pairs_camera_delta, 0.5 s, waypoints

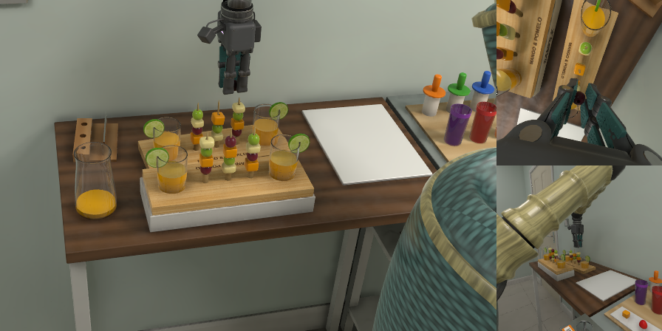R -32 -175 1551, -6 80 59, -33 -58 75, 17. Base. Camera 955, 7 -80 -59

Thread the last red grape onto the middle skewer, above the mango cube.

position x=-32 y=+10 z=-17 rotation rx=+0.1 ry=-0.8 rz=-0.2 grip=-8 | base forward=+0 left=+0 turn_left=+0.0
